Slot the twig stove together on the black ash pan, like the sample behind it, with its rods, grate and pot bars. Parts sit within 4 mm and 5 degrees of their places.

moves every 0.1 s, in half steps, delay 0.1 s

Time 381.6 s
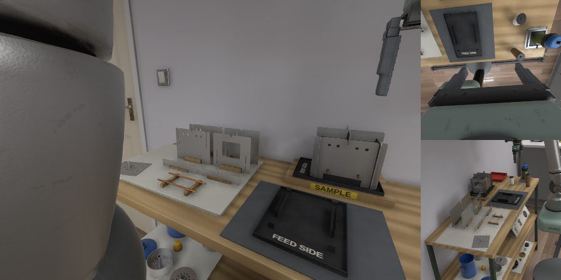C517 R572509309500600500584500446110e488435278

hold
B500504500
B500513500
B500526500
B500539500
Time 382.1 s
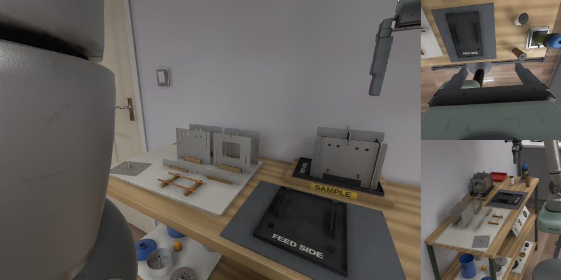C517 R569509311500600500584500446110e486435279

B500549500
B500556501
B500560501
B500561500
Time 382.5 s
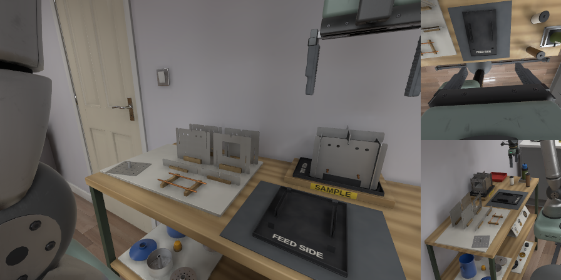C517 R550509323500600500584500446110e469435290

B500560500
B500555500
B500548500
B500538500
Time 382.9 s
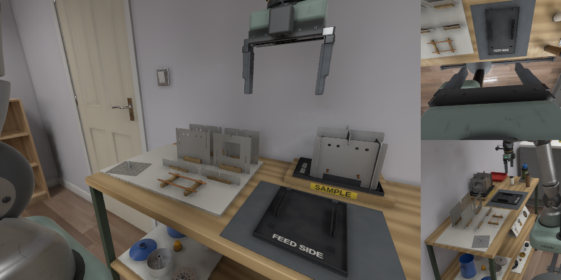C517 R528509337500600500584500446110e447435304

B500527500
B500514500
hold
hold
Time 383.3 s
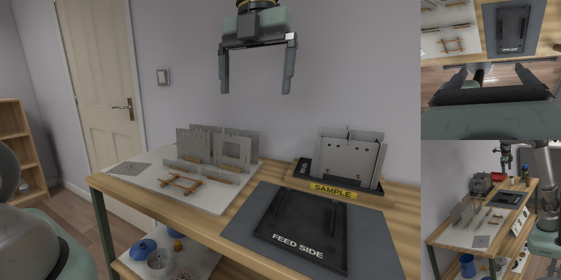C517 R519509342500600500584500446110e436435311

hold
hold
hold
hold
R487508526500514500494
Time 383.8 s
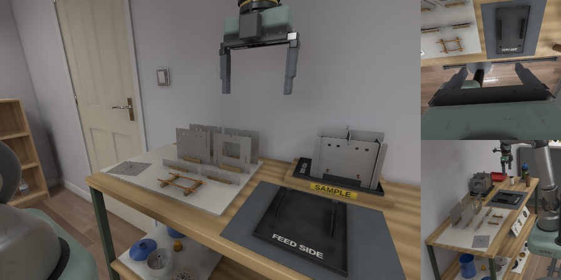C517 R520509342500600500584500446110e436435311

R476518551500526500486
R469524566500532500500
R466524570500536500492
R465526571500538500500
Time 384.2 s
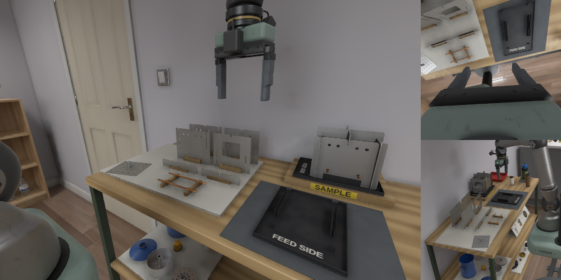C517 R516512351500600500574500433096e436435313

R463526572500538500492
R466526573500538500500
R466524573500538500492
R466526573502538499500
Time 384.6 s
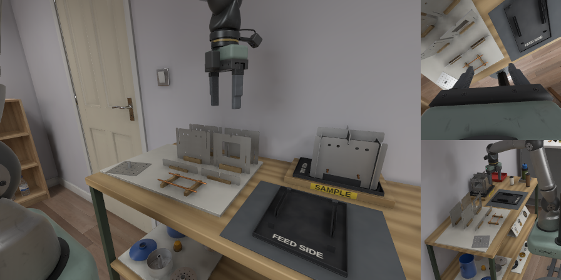C517 R507518369500600499549499413072e435436319

R465526571502538499492
R465526571501538502500
R466524573501538502493
R466524573500538500500
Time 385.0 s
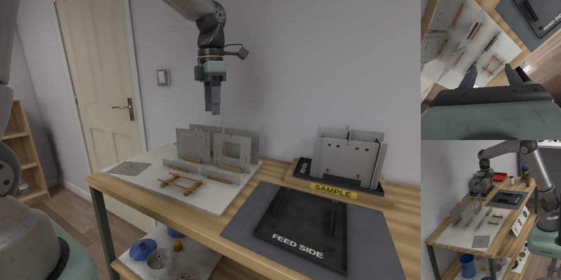C517 R499524385500600500521500402057e434438328

R464526574502536499493e484520553
R462528579502534499500
R460532583500532500493
R459534586500534500500
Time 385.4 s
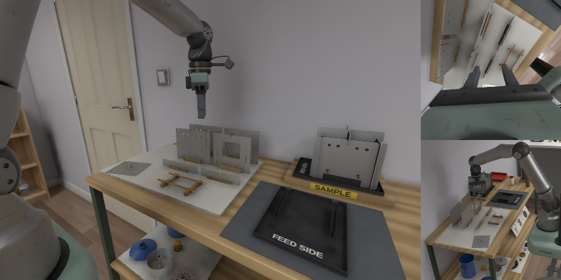C517 R492529400500600500497500400050e431443340

R460536583500536500492
R465534571502536499500
R473530557502536499495
R482524538501538502500
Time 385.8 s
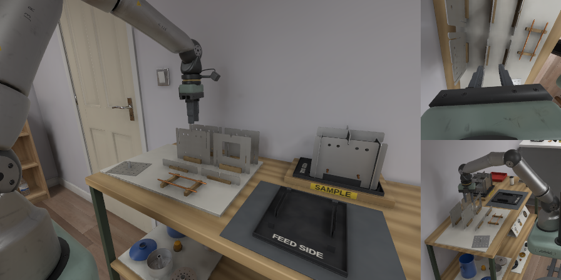C517 R483538419500600500467500406030e427450353

R490522522501536502500
R494514510502520499500
R497504502502506499500
hold
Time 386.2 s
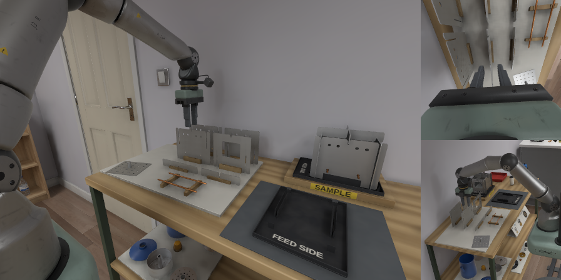C517 R480542424500600500449500414030e425454358

hold
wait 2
R502500499
hold
hold
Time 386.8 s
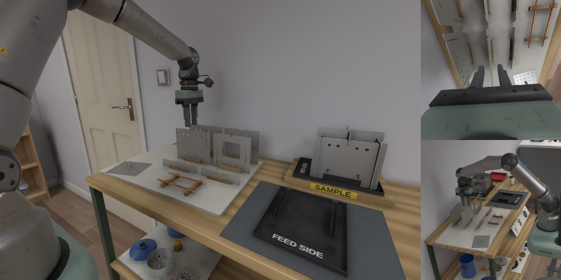C517 R481542424500600500448500414030e425454358

hold
R501522502498500501493
R501546502498500501488
R501554502
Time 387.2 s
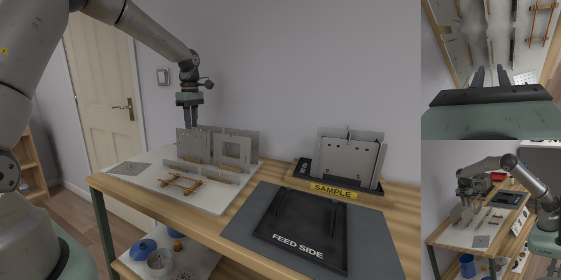C517 R481545424500600500448500414018e426455359

R499542498
R499526498
hold
hold
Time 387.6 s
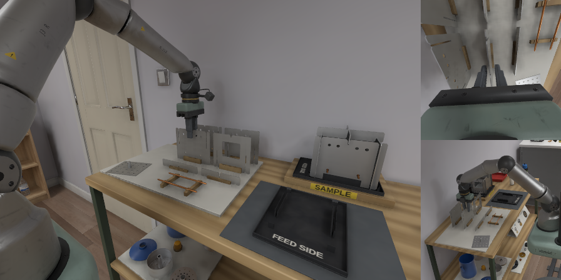C517 R481553424500600500448499414018e426458362

R500498500500500500482
hold
hold
hold
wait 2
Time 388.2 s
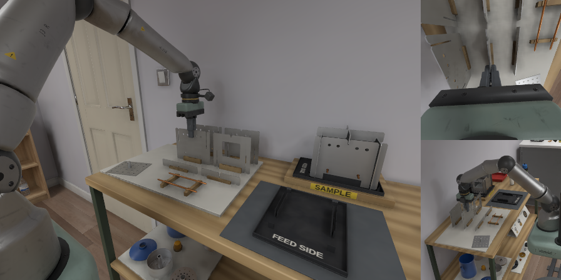C517 R481553424500600500448499414002e426458362

R501474502
R501446502
R500422500502490499500
R500410500502480499500
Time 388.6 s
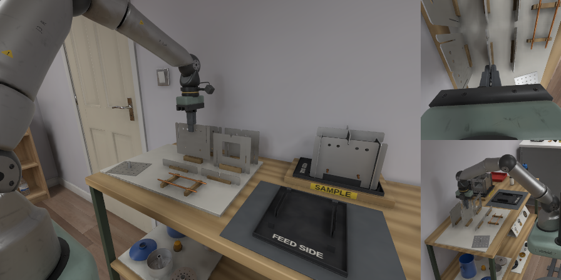C517 R481545424500600499449499414002e426456360

R500396500500476500500e499478473
R502394496500474500500
R514402485500470500500
R532416468500468500500
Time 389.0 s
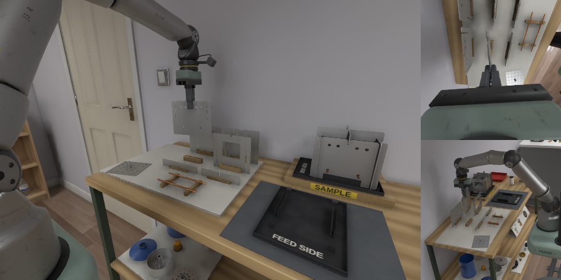C517 R481523423500600500467500406002e426451353

R551448448500470500500
R564482431500472500500
R571502423500472500500
R573506422500474500500
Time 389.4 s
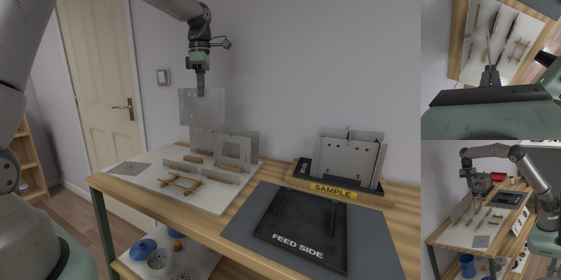C517 R493514410500600500490500401002e431446346

R572508424500476500500
R574510423498474501500
R574508423499474498500
R573506422499474498500
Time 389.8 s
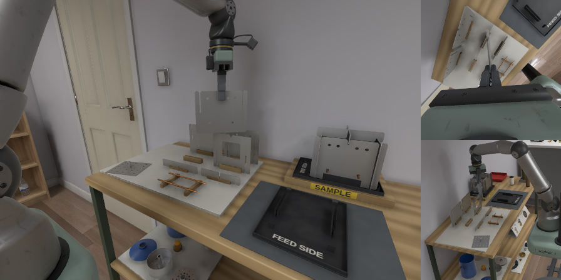C517 R510516393500600500510500400002e438444340

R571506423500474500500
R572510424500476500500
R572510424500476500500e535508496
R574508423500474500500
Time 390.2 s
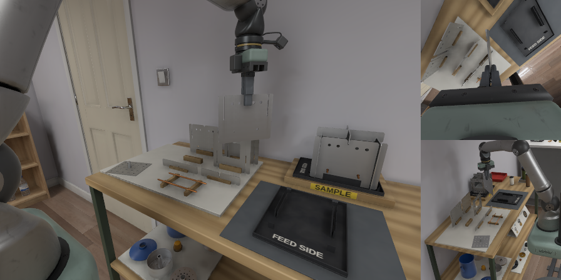C517 R526519376500600500529500404002e445443336

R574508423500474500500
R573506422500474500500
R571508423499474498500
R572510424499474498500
